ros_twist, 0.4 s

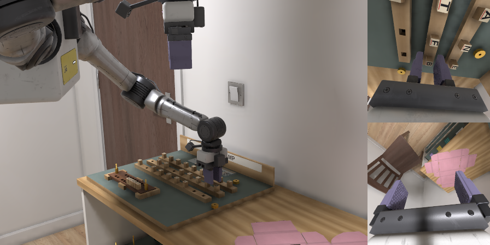R 365 -367 1401, 0 0 -100, 0 100 0, 94. L 483 229 915, 0 0 -100, 83 55 0, 24. Base. Camera 332 -1241 1513, 4 96 -26, 100 -5 -4

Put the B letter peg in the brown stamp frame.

right_twist: {linear: {x: 0.000, y: 0.000, z: 0.000}, angular: {x: 0.00, y: 0.00, z: 0.00}}
right_gripper: {position: 0.094}
left_twist: {linear: {x: 0.007, y: -0.003, z: -0.045}, angular: {x: 0.00, y: 0.00, z: 0.00}}
left_gripper: {position: 0.024}
cmd_vel: {linear: {x: 0.000, y: 0.000}, angular: {z: 0.000}}
